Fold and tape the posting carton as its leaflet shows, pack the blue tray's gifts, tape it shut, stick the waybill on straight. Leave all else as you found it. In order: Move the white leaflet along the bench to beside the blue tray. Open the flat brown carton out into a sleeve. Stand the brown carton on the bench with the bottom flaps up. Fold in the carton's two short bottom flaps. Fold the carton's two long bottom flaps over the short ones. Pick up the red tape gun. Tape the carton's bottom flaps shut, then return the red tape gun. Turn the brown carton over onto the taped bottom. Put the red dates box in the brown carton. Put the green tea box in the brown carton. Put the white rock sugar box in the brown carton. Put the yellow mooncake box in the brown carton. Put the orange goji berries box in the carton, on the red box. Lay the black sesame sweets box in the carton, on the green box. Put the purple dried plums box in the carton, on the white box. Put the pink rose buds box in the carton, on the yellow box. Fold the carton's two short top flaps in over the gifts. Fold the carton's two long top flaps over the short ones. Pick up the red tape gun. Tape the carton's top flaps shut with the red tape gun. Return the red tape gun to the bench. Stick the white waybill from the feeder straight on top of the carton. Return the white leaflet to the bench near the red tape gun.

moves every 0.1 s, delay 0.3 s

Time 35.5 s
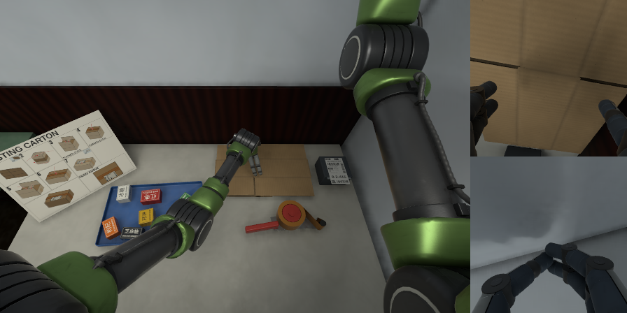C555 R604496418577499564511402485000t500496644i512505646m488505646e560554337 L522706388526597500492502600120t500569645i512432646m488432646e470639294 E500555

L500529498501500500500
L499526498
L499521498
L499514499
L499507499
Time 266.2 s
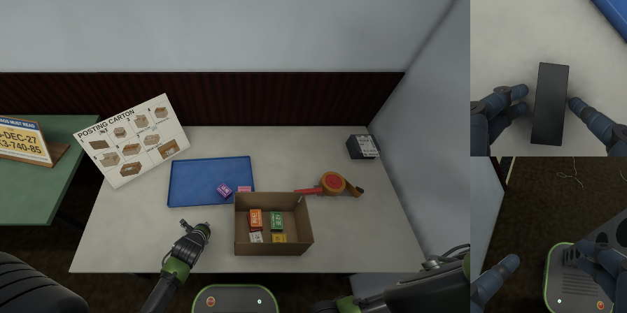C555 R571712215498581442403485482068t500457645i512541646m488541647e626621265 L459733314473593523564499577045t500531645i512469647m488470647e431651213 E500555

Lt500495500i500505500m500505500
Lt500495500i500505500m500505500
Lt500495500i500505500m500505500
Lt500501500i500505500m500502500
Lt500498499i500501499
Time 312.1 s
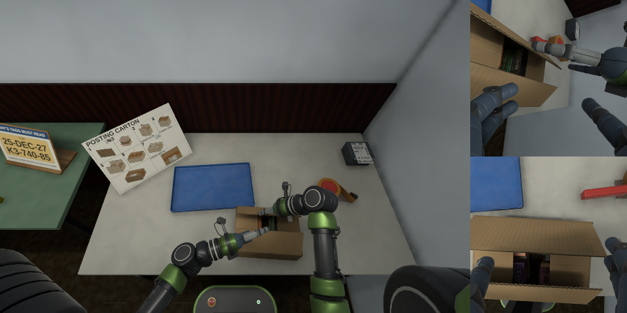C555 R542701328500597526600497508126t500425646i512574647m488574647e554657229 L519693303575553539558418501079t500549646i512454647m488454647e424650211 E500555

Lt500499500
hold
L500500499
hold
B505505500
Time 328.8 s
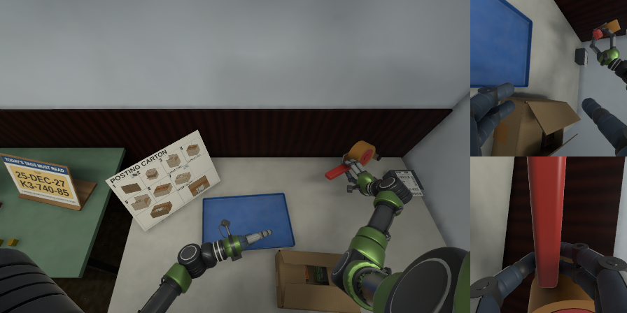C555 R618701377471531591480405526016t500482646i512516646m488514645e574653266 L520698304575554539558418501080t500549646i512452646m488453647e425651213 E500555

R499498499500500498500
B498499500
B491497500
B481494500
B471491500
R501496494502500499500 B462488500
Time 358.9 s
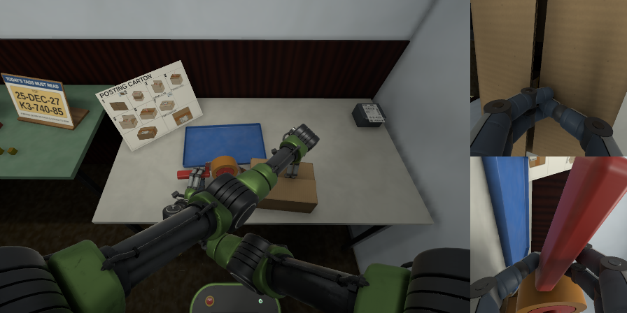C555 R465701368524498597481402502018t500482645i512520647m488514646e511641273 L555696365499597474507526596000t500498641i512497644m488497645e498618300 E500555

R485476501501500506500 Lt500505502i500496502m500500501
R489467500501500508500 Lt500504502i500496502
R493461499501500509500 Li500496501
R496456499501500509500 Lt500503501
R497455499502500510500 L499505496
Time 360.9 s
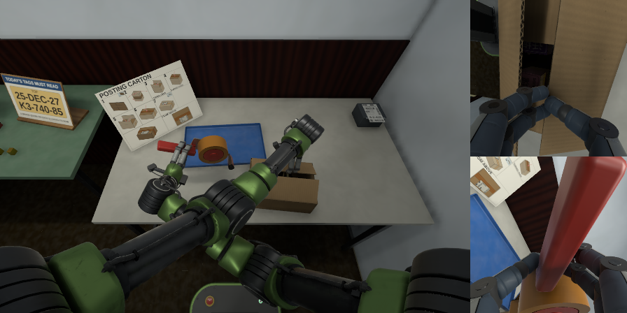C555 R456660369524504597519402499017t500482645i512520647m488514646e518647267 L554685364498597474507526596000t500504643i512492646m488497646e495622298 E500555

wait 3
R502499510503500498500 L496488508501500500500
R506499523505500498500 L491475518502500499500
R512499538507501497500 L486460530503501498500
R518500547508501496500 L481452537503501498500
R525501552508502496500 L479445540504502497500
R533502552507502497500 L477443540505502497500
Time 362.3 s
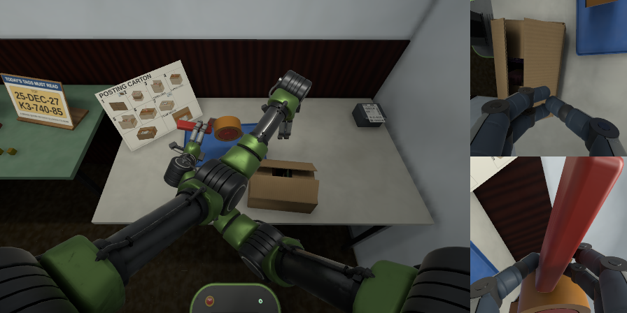C555 R474661399529488595514402483017t500482645i512520647m488514646e519642280 L542654387504599484512515598000t500505643i512493646m488496646e490614309 E500555

R566503527502510505500 L482468519509502495500t500487493i500511495m500511495
R568503521502511506500 L484475516509502495500t500495498i500505498m500505498
R570503516502512507500 L485480514510502495500t500502501i500498500m500499500
R571502512502513508500 L487485511510501496500t500503502m500499501
R571501508502513509500 L487488509510501496500
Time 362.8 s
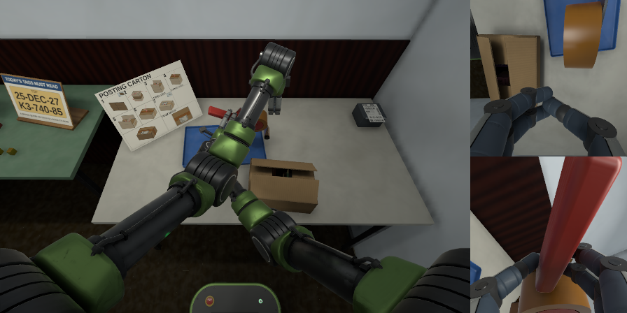C555 R499663413541487590518404478017t500482645i512520647m488514646e525642286 L534639398510599497516502599000t500502642i512496645m488497646e486613312 E500555

R571501503502514509500 L487493507510501495500t500502500
R571501499502515510500 L488497505510501494500t500501500
R571500495502515511500 L488501504511500494500
R571500491502516511500 L488504503511499495500
R571500486503516512500 L487508500511499495500
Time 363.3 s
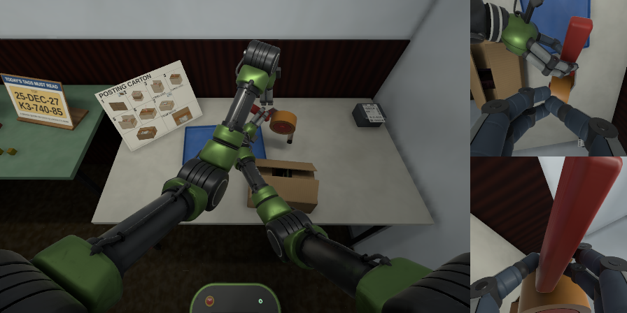C555 R532665418560492579527408470017t500482645i512520647m488514646e535644288 L528633403517598512518485597000t500505643i512494645m488496647e480618311 E500555

R570498483504517513500 L487511498511499494500
R568498479504518513500 L486515496511499494500
R567498476504518514500 L485518494512498493500
R565497472504518514500 L483521491512498493500t500499500m500501499
R565497469505519515500 L481524488512498493500
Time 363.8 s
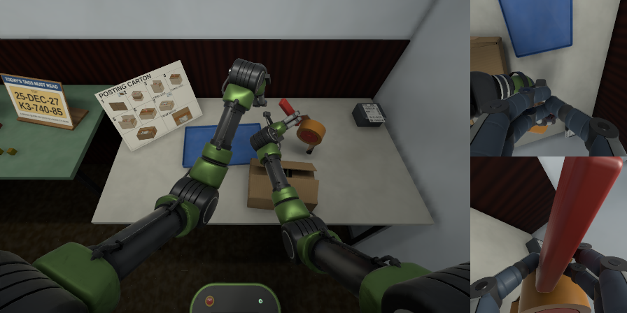C555 R564666413579503562536416458017t500482645i512520647m488514646e544647286 L523636405525593528515468594000t500505643i512494645m488496647e474629304 E500555

R563495466505520515500 L479527483513498493500
R562495463506520516500 L476530479513498493500m500501500
R559494460506521516500 L473533474514497494500
R558493458506522516500 L471534469514497494500
R557492456506523516500 L469537462515498495500
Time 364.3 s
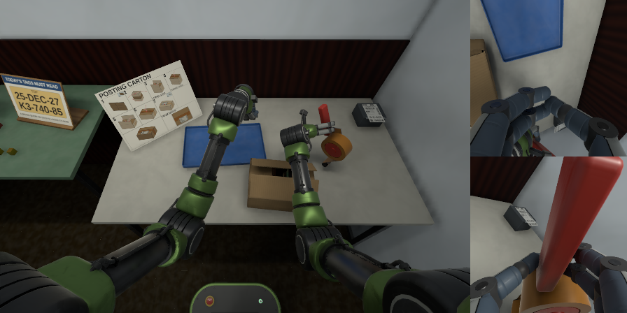C555 R594666399590520538540430441017t500482645i512520647m488514646e553649282 L515647401534583545508450586000t500504643i512494645m488496646e465643290 E500555

R556491455506523516500 L468539457516499495500
R555492454505524515500 L469541451517501497500
R554493454502525514500 L472542446517503499500
R555493456498527512500 L481545445517505503500
R554494458494528510500 L490546449517508506500
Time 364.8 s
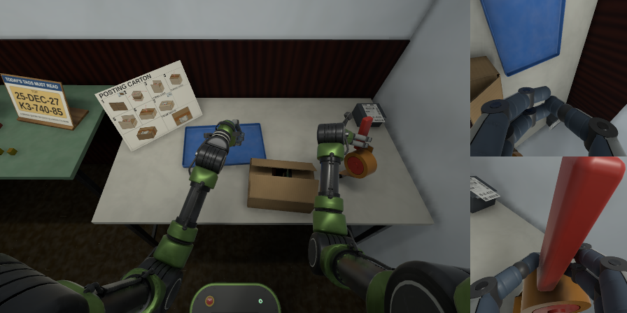C555 R623664378589545507532448420017t500483645i512519646m488514646e562651278 L501665384539565565500429571000t500504643i512494645m488496647e449657256 E500555

R544497466491524507500 L503543461514510508500
R532503475490518505500 L512535475511510508500
R519511484492511503500 L512522487507507506500
R511518490494507502500
R505523494497504503500 Lm500502499
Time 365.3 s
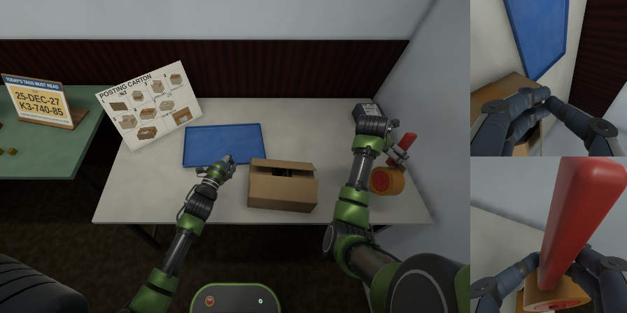C555 R645664361578556471508445417017t500483645i512519646m488515647e572646285 L498683365542552574514415552000t500504643i512494645m488496647e441657235 E500555

R502525497499501506500 Lt500499500
R500523498502500512500
R500521499503499518500
R502519499505499522500 Lt500499500
R502521499506498523500
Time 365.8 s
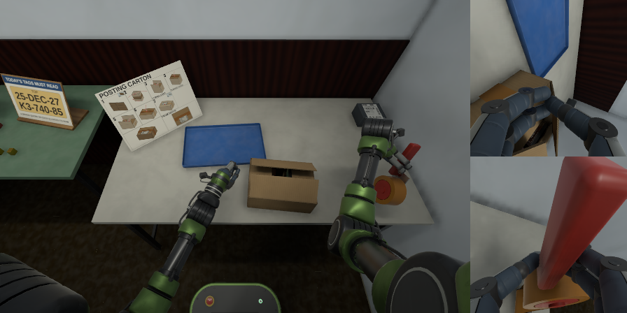C555 R648673358572559463506442419017t500482645i512519646m488515647e574645286 L500686364543551575518414548000t500504643i512494645m488496646e441657234 E500555

R503526498508496523500
R503532497509494522500
R502536497511494520500
R501538497511495519500t500519492i500477489m500488496
R501538497511496518500
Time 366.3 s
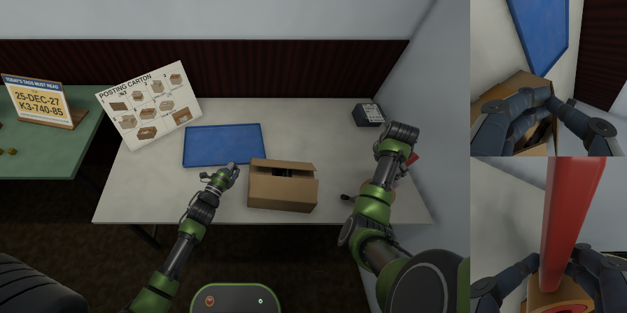C555 R649686358547584474529457414017t500483644i512518646m488516647e582644285 L500686364543551574518414549000t500504644i512494646m488496647e441657235 E500555

R502538498511497517500
R502538498510498517500
R502538498509498517500
R501539498508499517500m500486495
R501536498507499516500
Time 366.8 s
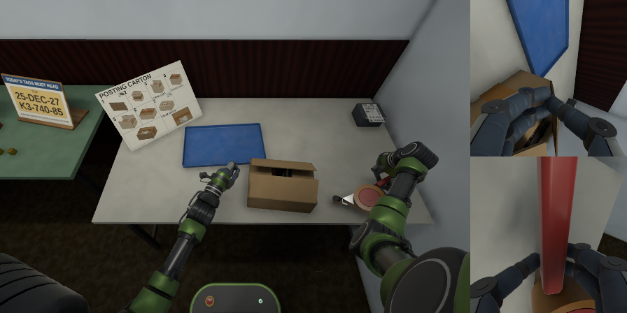C555 R650703358524597489543480412017t500484644i512518646m488517647e587643282 L500686364543551574518414549000t500504644i512494646m488496646e441657235 E500555

R500524498505500511500
hold
hold
Ri500479491m500488496
hold
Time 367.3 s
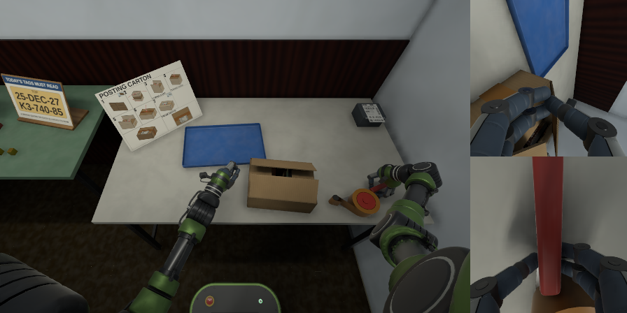C555 R649719358500600500546500411016t500483645i512517645m488516646e598636285 L499686364543551574518414549000t500504644i512494646m488496647e440657234 E500555

R499500499t500515494i500484494m500491497
Rt500505498i500495498m500497499
Rt500499500i500501500m500501500
Rt500498500i500502500m500502500
Rt500497500i500503500m500503500
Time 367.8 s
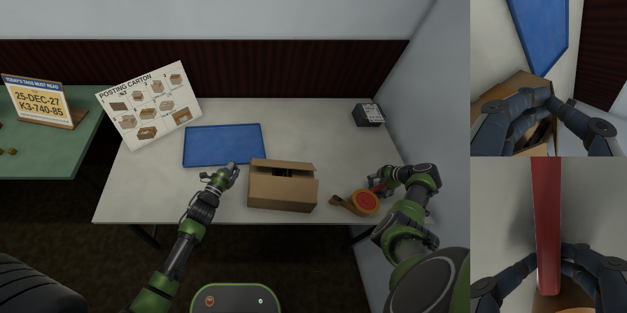C555 R650719358500600500546500411017t500483645i512517645m488516646e598636285 L500686364543551574518414549000t500504644i512494646m488496647e441657235 E500555

R499497499t500497500i500504500m500504500
R499497499t500488500i500513501m500513500
R499497499t500485500i500515501m500517500
R499496499500501500500
R498494499500506500500
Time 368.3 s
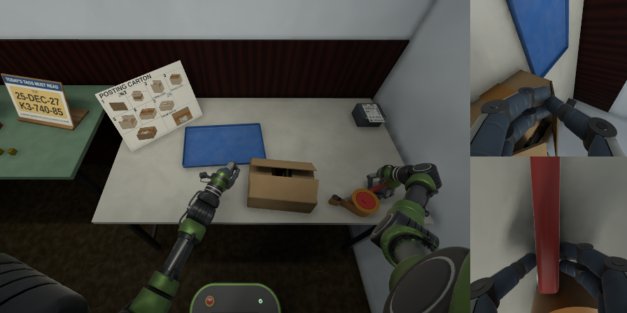C555 R650719358500600500546500411030t500476645i512523646m488522646e598636285 L500686364543551574518414549000t500504644i512494646m488496646e441657235 E500555

R497492499500511500500
R496491498500515500500
R495491498500516500500
R495491499500516500500
R496491499500516500500 Lm500501499
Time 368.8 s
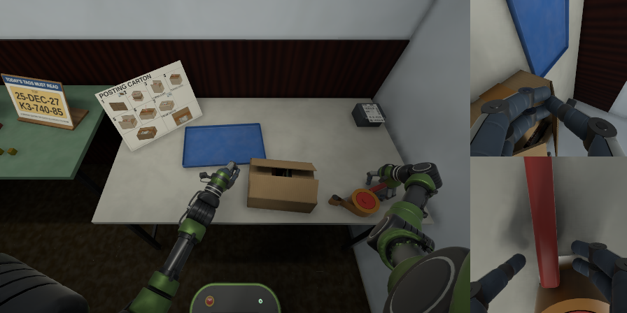C555 R649717357500600500536500407054t500464645i512535646m488536646e595639283 L500686364543551574518414549000t500504644i512494646m488496647e441657235 E500555

R497493499501511500500
R498496499
hold
hold
hold
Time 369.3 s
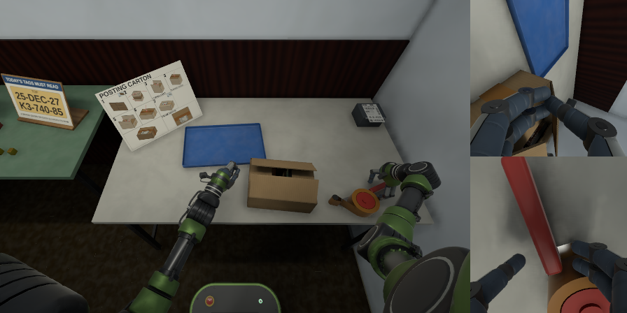C555 R648714357500600500517500402054t500464645i512535646m488536646e591643280 L500686364543551574518414549000t500504644i512494646m488496646e441657235 E500555

hold
R498499499
hold
hold
R498498499
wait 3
R499500499500495500500
R500500499500490500500m500499500
R500501499500486499500m500499501
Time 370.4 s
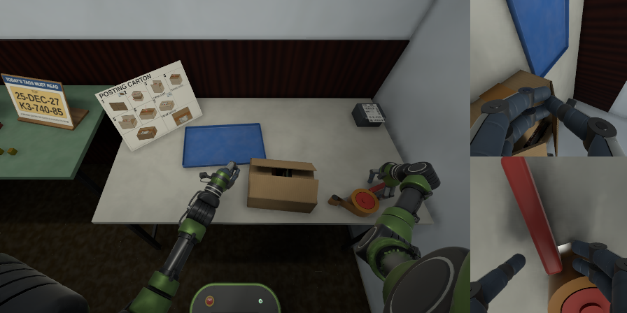C555 R647714357500600500517501401054t500464645i512535646m488536646e590643279 L500686364543551574518414549000t500504644i512493646m488496646e441657235 E500555

R500501499500486499500
R500503498500488500500m500501500
R500505498500491500500m500500499
R499510498500494500500
R499512499
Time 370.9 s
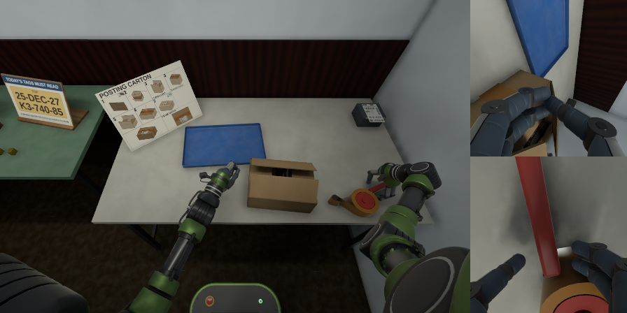C555 R648715357500600500535500406054t500464645i512535646m488535647e593641281 L500686364543551574518414549000t500504644i512493646m488496646e441657235 E500555

R499509499
hold
hold
R499499499
hold
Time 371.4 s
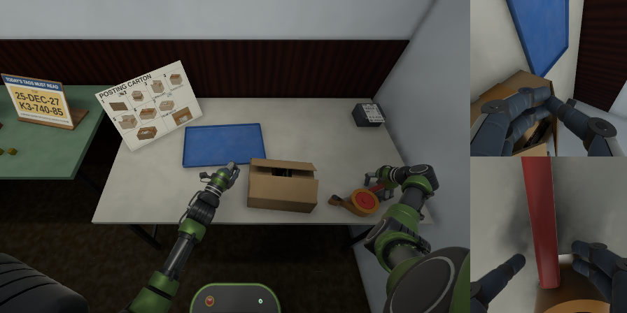C555 R648719357500600500540500408054t500464645i512535646m488535646e595640282 L500686364543551574518414549000t500504644i512493646m488496646e441657235 E500555

Rt500504500i500496500m500496500
Rt500505500i500495500
Rm500495500
Rt500505500i500495500m500496500 Lm500502500
Rt500505500i500495500m500496500
Rt500505500i500495500m500496500
Rt500505500i500495500m500496500 Lm500502499
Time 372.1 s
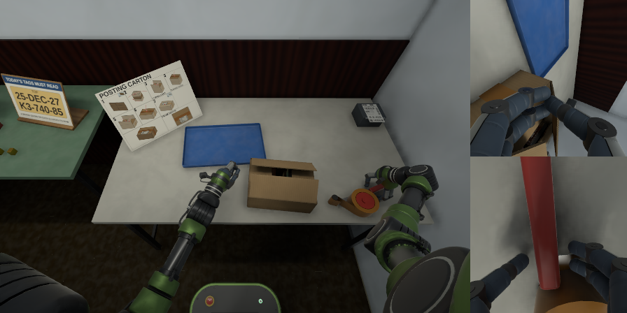C555 R648719357500600500539500408044t500469645i512530646m488530646e595640282 L500686364543551574518414549000t500504644i512493646m488496646e441657235 E500555

Rt500505500i500496500m500496500
Rt500504500i500495500m500496500
Rt500504500i500496500m500496500
Rt500504500i500496500m500496500
Rt500504500i500496500m500496500
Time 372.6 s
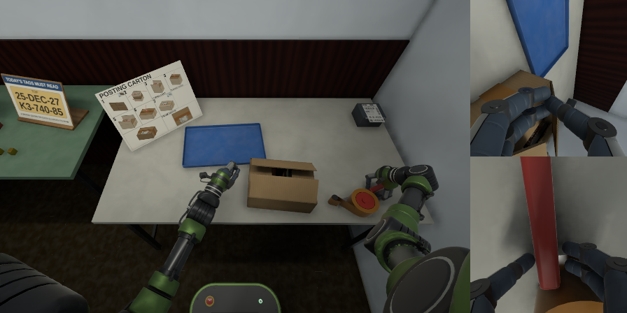C555 R648719357500600500539500408030t500477645i512523646m488525646e595640282 L500686364543551574518414549000t500504644i512493646m488496647e441657235 E500555

Rt500504500i500496500m500496500
Rt500504500i500496500m500496500
Rt500499500i500496500m500496500
Ri500501500m500496500
Rt500501500i500499500m500501500
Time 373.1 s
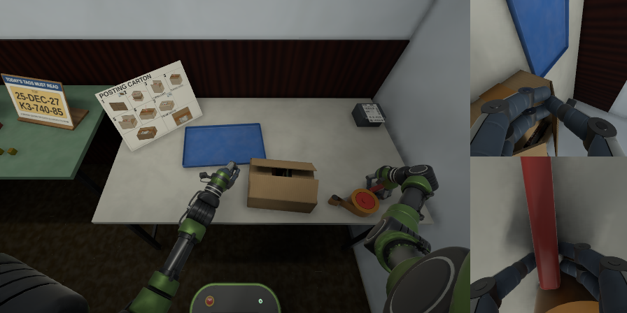C555 R648719357500600500539500408021t500481645i512518646m488520646e595640282 L500686364543551574518414549000t500504644i512493646m488496647e441657235 E500555

Rt500510497i500494498m500496499
Rt500518493i500487495m500489496
Rt500523490i500482493m500483494
Rt500521490m500484493
Ri500482493
hold
Rm500484494
hold
